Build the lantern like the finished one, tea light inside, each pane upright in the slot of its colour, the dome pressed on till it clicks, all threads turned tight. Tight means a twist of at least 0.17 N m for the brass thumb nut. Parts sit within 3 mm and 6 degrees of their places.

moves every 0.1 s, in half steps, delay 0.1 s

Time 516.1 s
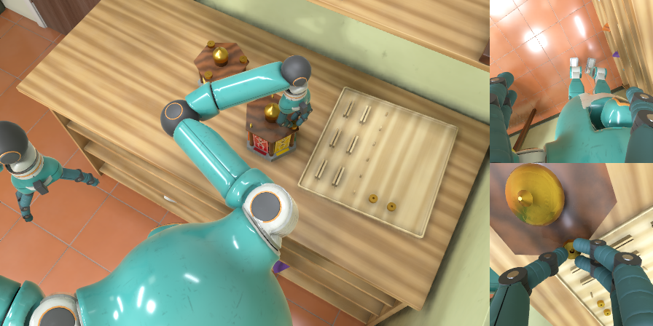C563 R527773422503600504570495572006t500488645i512511646m488510646e455730398 L396719344500600499588501547126t500575645i512426647m488426647e337686306

R499506498498386501500i500500501
R499506498498380501500m500501501
R502506499498380501500
R502506499498382501500
R502506499500380500500m500502501e507488505
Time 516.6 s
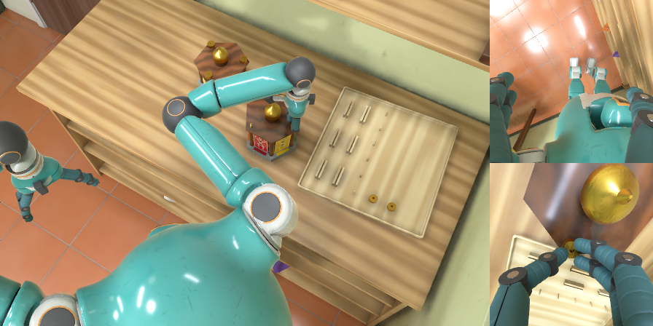C563 R527773422499600504480496598005t500488645i512511646m488510646e457728400 L396719344500600499588501547126t500575645i512426647m488426647e337686306

R502506499500380500500e505468504
R502506499498380501500e504458502
R500506500497382499500m500502501
R500506500499380498500m500502501e505484501
R502506499500378500500
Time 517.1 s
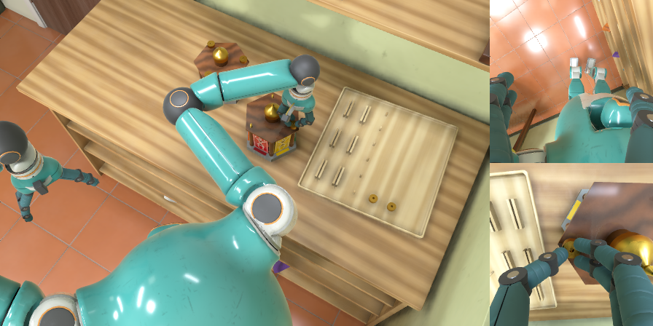C563 R527773422496600502404495527006t500488645i512511647m488510646e458720400 L396719344500600499588501547126t500575645i512426647m488426647e337686305

R502506499500380500500
R501506502499382498500
R501506502499380498500e498490497
R500506500500380500500m500503501
R501506502500380500500
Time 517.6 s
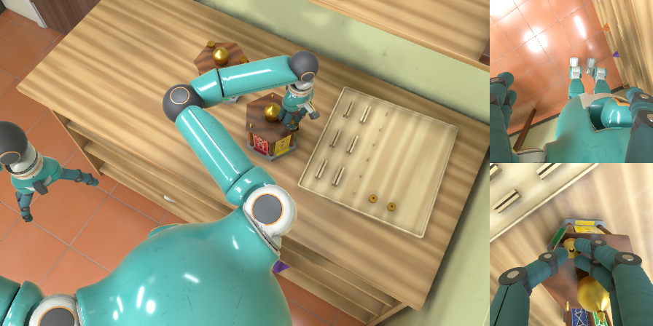C563 R527773422497600497432496427006t500488645i512511647m488511647e458717400 L396719344500600499588501547126t500575645i512426647m488426647e337686305

R501506502499380498500
R500506500500380500500e492488493
R500506500500380500500
R500506500500380500500
R498506501500380500500
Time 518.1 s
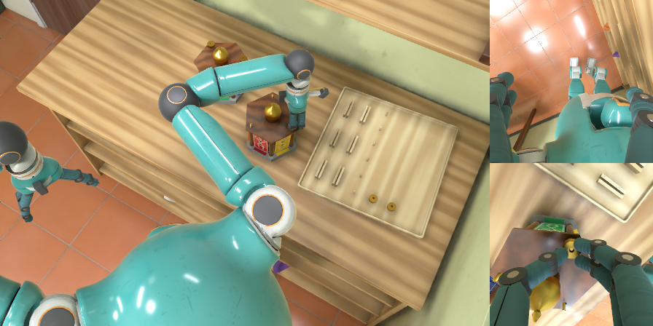C563 R527773422501600496534496406006t500488645i512511647m488511647e456714398 L396719344500600499588501547126t500575645i512426647m488426647e337686306

R498506501500380500500e491480489
R498506501500378500500
R500506500501380502500m500502501
R500506500501388502500
R500506500500430500500
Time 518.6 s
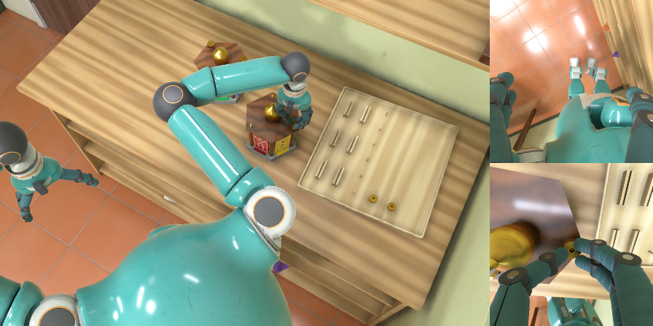C563 R527773422504600500600496491006t500488645i512511647m488511647e455709396 L396719344500600499588501547126t500575645i512426647m488426647e337686306

R498506501500472500500
Ri500501500m500502501
hold
hold
R501500502
R501494502501506502500
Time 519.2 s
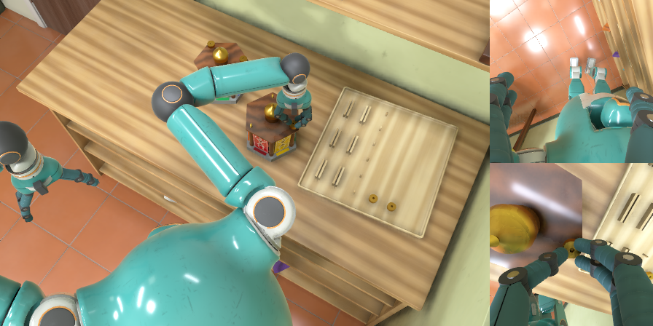C563 R527773422504600500600496497006t500488645i512511647m488512647e455708395 L396719344500600499588501547126t500575645i512426647m488426647e337686306

R501494502501548502500
R501498502500592500500m500499499
R503500501500612500500
R503500501500616500500
R502500499500618500500e507512508
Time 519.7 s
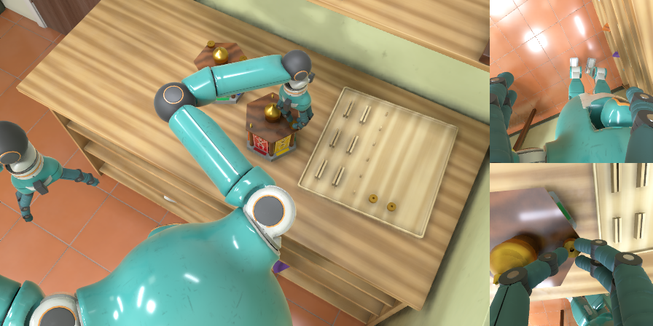C563 R527772422503600497568496427006t500488645i512511647m488511646e456712397 L396719344500600499588501547126t500575645i512426647m488426647e337686306

R500502500500616500500
R500502500500616500500
R502502499500618500500
R502500499500618500500
R502500499500618500500
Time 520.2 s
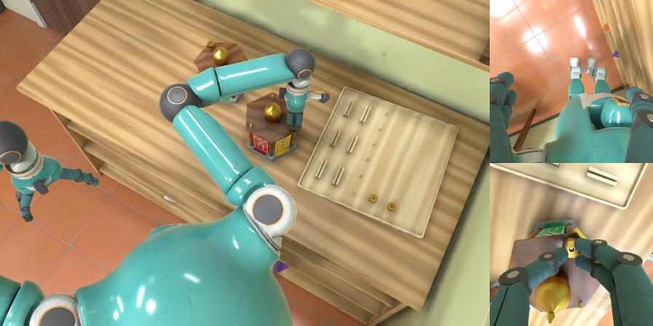C563 R527772422499600496466496406006t500488645i512511647m488511646e457717399 L396719344500600499588501547126t500575645i512426647m488426647e337686306

R502500499500616500500
R501500497501616502500
R501500497500618500500e504506502
R500500500500618500500
R500500500500616500500
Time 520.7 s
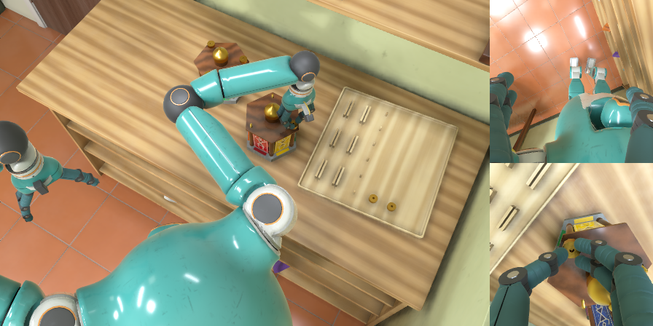C563 R528772422496600500401496486006t500488645i512511647m488511646e458719401 L396719344500600499588501547126t500575645i512426647m488426647e337686305

R499502498500616500500
R497500499500618500500
R497500499500618500500
R499500498500616500500e493506495
R500500500500618500500
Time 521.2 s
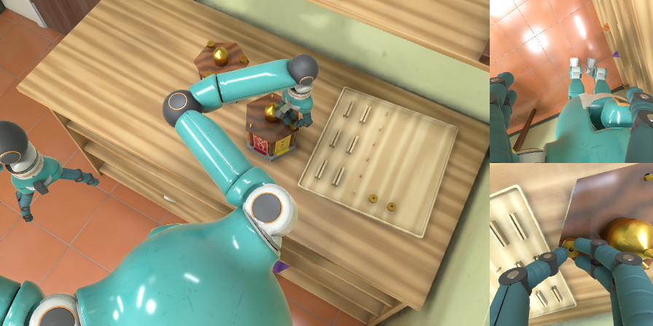C563 R527772422498600503442496582006t500488645i512511647m488511646e457723400 L396719344500600499588501547126t500575645i512426647m488426647e337686306

R498500501501616502500
R498500501501616502500
R498500501500616500500
R498500501500616500500
R498502501500618500500
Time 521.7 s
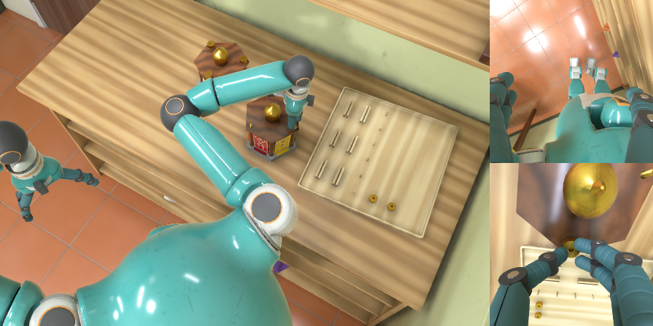C563 R527772422502600504555496584006t500488645i512511647m488511646e455727398 L396719344500600499588501547126t500575645i512426647m488426647e337686306

R500504500500610500500
R500508500500570500500e499504498
R500510500500518500500
R500508500500456500500
R500506500498410501500m500500501
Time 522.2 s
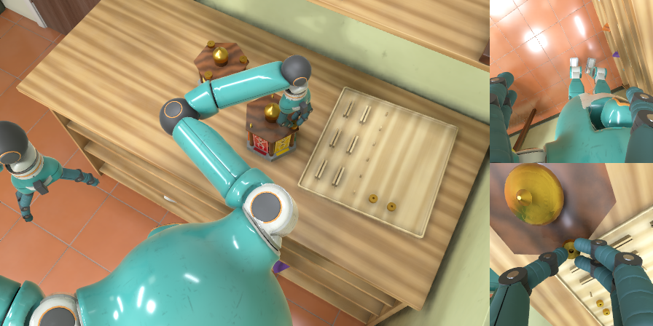C563 R527773422503600503569495572006t500488645i512511647m488511646e455728398 L396719344500600499588501547126t500575645i512426647m488426647e337686306

R500506500498388501500
R500506500501384502500t500503499i500497499m500499500
R499506498501384502500t500508497i500493498m500496499e506488506
R500506500500384500500t500512495i500491496m500493497
R502506499500382500500t500510496m500494498
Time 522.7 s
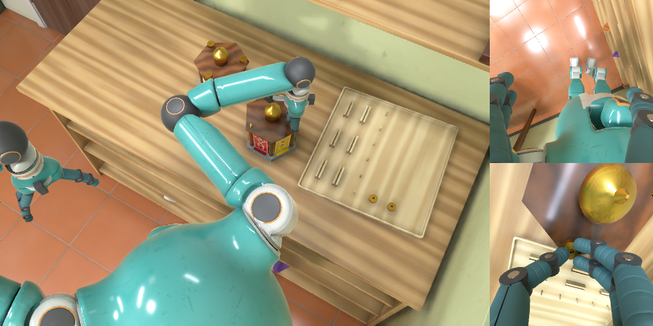C563 R527773421499600504472496596002t500490644i512511647m488506644e456726399 L396719344500600499588501547126t500575645i512426647m488426647e337686306

R503506501500382500500t500508497i500492497m500497499
R501504502500382500500t500506497i500493497m500501500e507488505
R501504502500384500500t500504498i500494498m500503501
R499504503500384500500t500503499i500495499m500504502
R499504503500382500500i500495498
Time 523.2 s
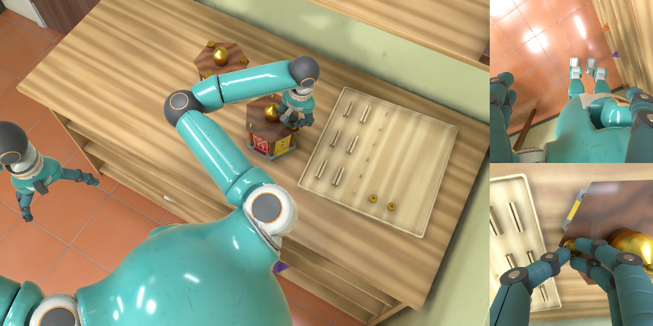C563 R528773422496600501403496522002t500490644i512512647m488507645e458723401 L396719344500600499588501547126t500575645i512426647m488426647e337686306

R499504503500384500500t500505498i500494498m500501500e503490501
R499504503500384500500t500504498
R499504503498382501500t500503499i500495498m500501500
R499504503498392501500
R498504501500430500500t500505498i500494497m500499500
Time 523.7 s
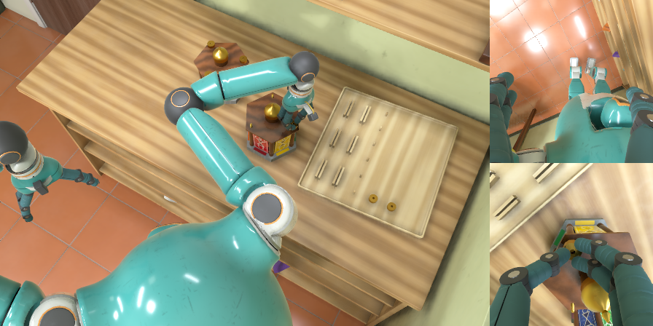C563 R528773422497600497429496430002t500490644i512512647m488507644e459721401 L396719344500600499588501547126t500575645i512426647m488426647e337686306

Rt500506498i500493497
hold
hold
R498494501t500504498i500494498m500501500
R498486501t500497500i500501499m500507501
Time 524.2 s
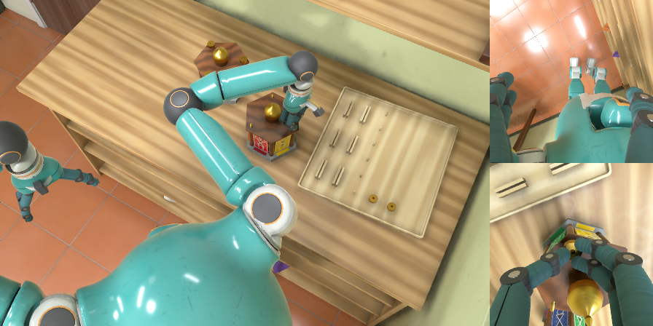C563 R528772422497600497432496427002t500490644i512512647m488507644e458721401 L396719344500600499588501547126t500575645i512426647m488426647e337686306

R500488500503512498500t500490501i500508500m500513502
R501496497506524494500t500487501i500510500m500514502e491496492
R499500498504530495500
R500500500502532499500i500505500
R500500500500532500500
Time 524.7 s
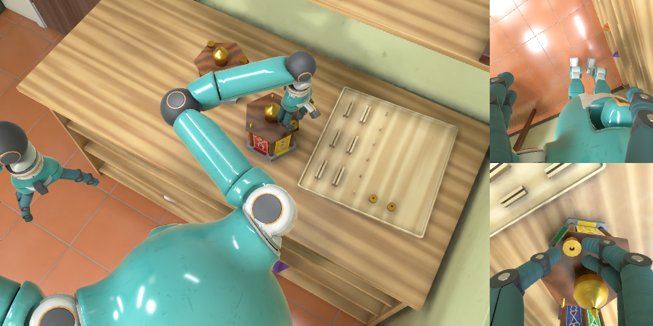C563 R528771422500600500416500445027t500477645i512521647m488522647e457720399 L396719344500600499588501547126t500575645i512426647m488426647e337686306

R500500500500532500500
R500500500500532500500
R500502500500530500500
R500510500500518500500
R502518499
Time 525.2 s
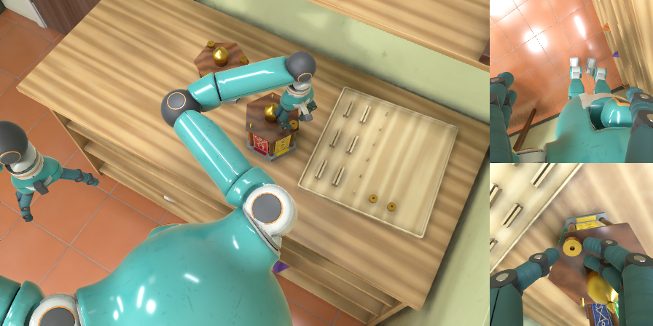C563 R528772422500600500406500466028t500477645i512522647m488522647e457722399 L396719344500600499588501547126t500575645i512426647m488426647e337686306

R502520499
R500516500
hold
hold
R500502500
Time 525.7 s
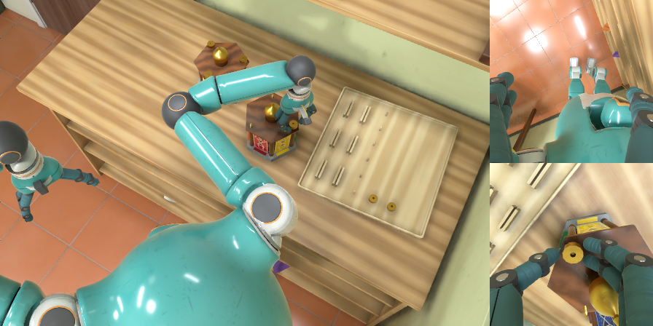C563 R528775422500600500406500466028t500477645i512522647m488522647e457724399 L396719344500600499588501547126t500575645i512426647m488426647e337686306

hold
hold
hold
R500502500500502500500
hold
hold
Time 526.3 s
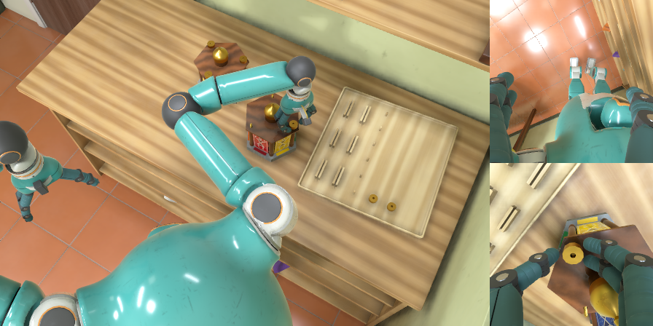C563 R528776422500600500406500466028t500477645i512522647m488522647e457724399 L396719344500600499588501547126t500575645i512426647m488426647e337686306

hold
Rt500504500i500495500m500495500
hold
Rt500504500i500495500m500495500
Rt500504500i500495500m500495500
Rt500501500i500499500m500499500
Rt500505498i500496498m500495498
Rt500510496i500492497m500491497
Rt500514494i500490496m500489495
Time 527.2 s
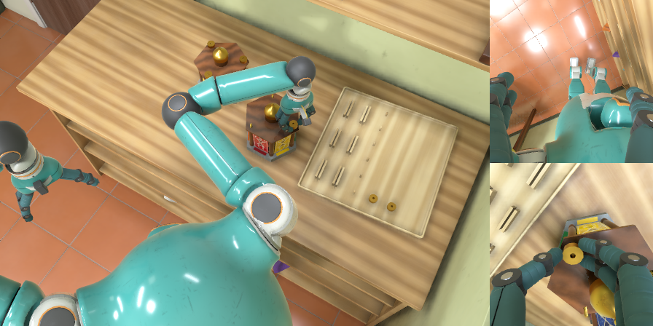C563 R528776422500600500406500466015t500483645i512515646m488516646e457724399 L396719344500600499588501547126t500575645i512426647m488426647e337686306

R500500500500484500500
R498500501500460500500t500513495i500491497m500489496
R498500501500434500500
R498498501500412500500
R500498500500400500500i500490497e499488498
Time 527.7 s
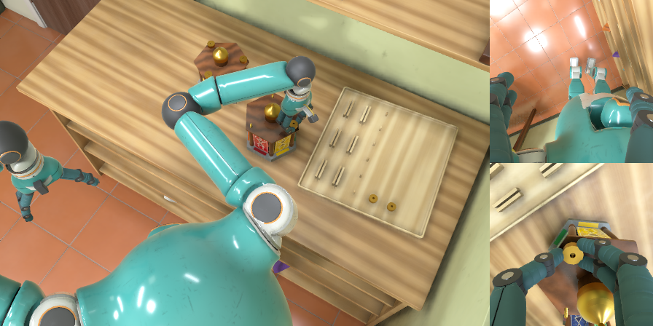C563 R527776423499600500438500422014t500483645i512516646m488512645e456724399 L396719344500600499588501547126t500575645i512426647m488426647e337686306

R502500499500516500500i500489496m500493498
Rt500513495i500485495
hold
R502500496
hold
